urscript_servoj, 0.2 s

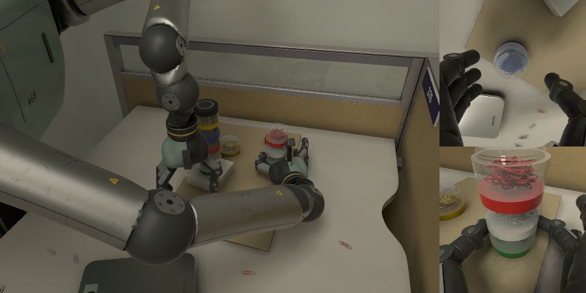R joints 64 17 -94 54 -13 51 138, 620 106 39, -7 98 -19, 99 9 7, 51, tips 0 -36 144, 23 78 145, 0 33 147, -23 77 145. L joints 109 -2 -108 105 -68 13 24, 402 -73 95, 0 1 -100, 99 13 0, 77, tips 0 48 145, 23 -46 147, 0 -46 147, -23 -46 146. Torso joints 636. Base. Camera 468 -632 609, 0 81 -59, 100 -4 -5
servoj([1.1201, 0.3016, -1.6355, 0.9441, -0.2348, 0.8930, 2.4082]) # right
rq_move(153) # right
set_thumb([0.000, -0.036, 0.144]) # right
set_index([0.023, 0.078, 0.145]) # right
set_middle([0.000, 0.033, 0.147]) # right
set_ring([-0.023, 0.077, 0.145]) # right
servoj([1.8947, -0.0312, -1.8799, 1.8340, -1.1862, 0.2282, 0.4144]) # left
rq_move(100) # left
set_thumb([0.000, 0.048, 0.145]) # left
set_index([0.023, -0.046, 0.147]) # left
set_middle([0.000, -0.046, 0.147]) # left
set_ring([-0.023, -0.046, 0.146]) # left
set_torso([0.636])
set_base([0.000, 0.000, 0.0000])

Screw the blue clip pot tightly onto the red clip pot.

servoj([1.1201, 0.3009, -1.6360, 0.9426, -0.2341, 0.8933, 2.4071]) # right
rq_move(182) # right
set_thumb([0.000, -0.006, 0.135]) # right
set_middle([0.000, -0.013, 0.127]) # right
set_ring([-0.023, 0.078, 0.145]) # right
servoj([1.8654, -0.0510, -1.9011, 1.8125, -1.1734, 0.2023, 0.4101]) # left
set_index([0.023, -0.045, 0.146]) # left
set_base([0.000, 0.000, 0.0001])
